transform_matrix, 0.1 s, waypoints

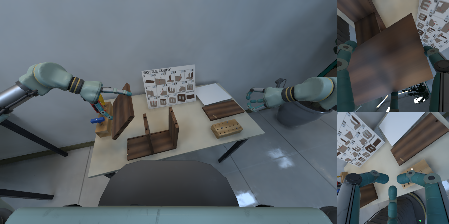R 535 -422 279, 55 35 -76, -59 -48 -65, 19, tips 0 -18 133, 15 9 132, -16 9 132. L 480 223 330, 19 -71 -67, 94 33 -8, 142, tips 0 74 148, 77 -38 143, -73 -36 146. Base. Head 0 49. Camera 103 0 691, 66 0 -75, 0 -100 0
right matrix: 0.591 -0.587 0.552 0.535 -0.804 -0.482 0.348 -0.422 0.062 -0.650 -0.757 0.279; gripper: 0.019; thumb: 0.000 -0.018 0.133; index: 0.015 0.009 0.132; middle: -0.016 0.009 0.132
left matrix: -0.280 0.941 0.192 0.480 0.619 0.330 -0.713 0.223 -0.734 -0.081 -0.674 0.330; gripper: 0.142; thumb: 0.000 0.074 0.148; index: 0.077 -0.038 0.143; middle: -0.073 -0.036 0.146
base: 0.000 0.000 0.000
head: 0.001 0.851

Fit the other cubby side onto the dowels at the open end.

right matrix: 0.590 -0.589 0.552 0.535 -0.806 -0.477 0.351 -0.423 0.057 -0.652 -0.756 0.278; gripper: 0.020; thumb: 0.000 -0.018 0.132; index: 0.015 0.009 0.133
left matrix: -0.107 0.973 0.204 0.471 0.606 0.227 -0.762 0.226 -0.788 0.042 -0.614 0.327; gripper: 0.129; thumb: 0.002 0.065 0.149; index: 0.022 -0.023 0.149; middle: -0.024 -0.030 0.150
base: -0.001 0.000 0.001
head: 0.014 0.849
